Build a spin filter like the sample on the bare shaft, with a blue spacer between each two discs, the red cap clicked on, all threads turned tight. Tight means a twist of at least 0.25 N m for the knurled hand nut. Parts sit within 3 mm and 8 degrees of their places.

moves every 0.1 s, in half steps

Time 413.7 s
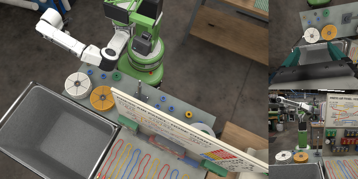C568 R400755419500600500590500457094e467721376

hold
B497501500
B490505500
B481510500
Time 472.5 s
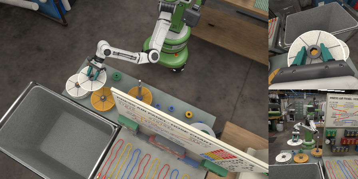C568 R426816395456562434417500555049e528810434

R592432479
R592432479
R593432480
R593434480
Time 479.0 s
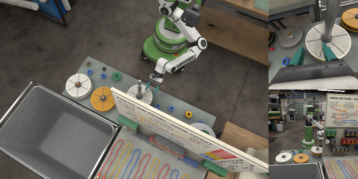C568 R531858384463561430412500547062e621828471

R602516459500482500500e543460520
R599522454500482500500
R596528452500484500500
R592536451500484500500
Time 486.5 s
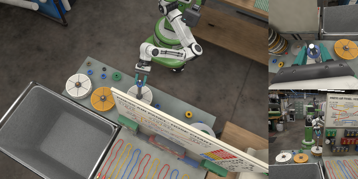C568 R507808377480562424403500526044e597795433

R499576502
R500566503
R502572501
R500588500
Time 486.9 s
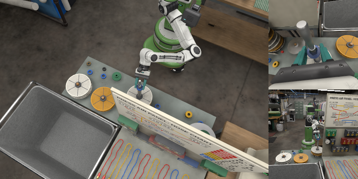C568 R507824377480562424403500526044e599805437

R500602500
R500610500
R500612500
R502610501
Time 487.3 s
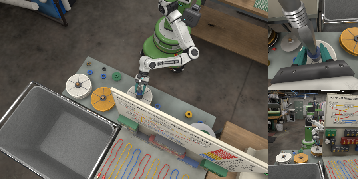C568 R507847377480562424403500526044e599817443

R500598500
R500582500
R502552501
R502526501e497518513
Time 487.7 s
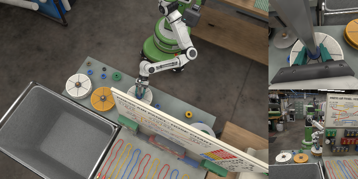C568 R507862377480562424403500526044e599825447

R500508500
hold
hold
R499500502500500500513
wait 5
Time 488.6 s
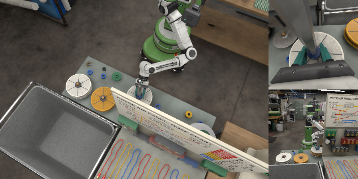C568 R507863377480562424403500526044e599826448

hold
hold
hold
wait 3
R502492507
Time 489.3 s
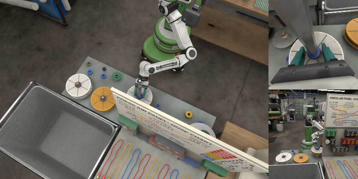C568 R507863378480562424403500526057e598826448

R505486517
R505474535
R501466552
R480464566
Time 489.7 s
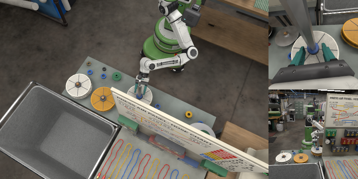C568 R508858384479562424403500526057e601826450

R457468568500502500510
R427474559500506500500
R408482544500508500500e424508467
R395488531500510500500e410508465
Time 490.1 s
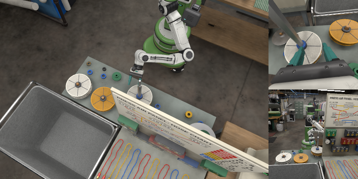C568 R494852397477562425404500529067e591827445

R391492523500510500500e404504466
R389494516500508500500
R389494513500508500500
R390494511500508500500
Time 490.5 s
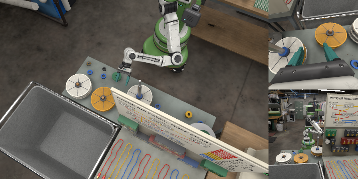C568 R471851400472562427406500535067e570826438

R390494511499510502500
R389494510499510502500
R389494510500508500500
R389496510500508500500
